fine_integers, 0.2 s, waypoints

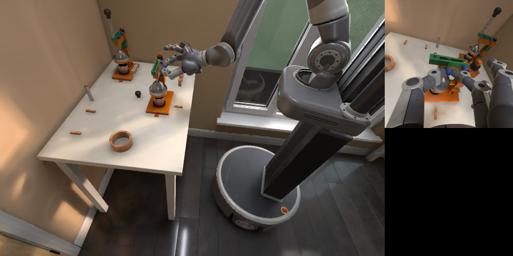R 658 101 999, 90 6 -43, 19 -94 28, 10, tips 0 -19 176, 30 95 176, 0 14 178, -30 95 176. Base. Camera 312 767 1426, 19 -65 -74, -93 -35 8
65763,10100,99911,25064,4708,15978,975,0,-1856,17553,3034,9521,17569,0,1449,17766,-3034,9456,17580,0,0,0

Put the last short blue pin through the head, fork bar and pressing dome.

66112,10223,99898,25074,4705,15977,0,0,-1387,17424,3034,9492,17580,0,671,17485,-3034,9494,17552,14,0,3
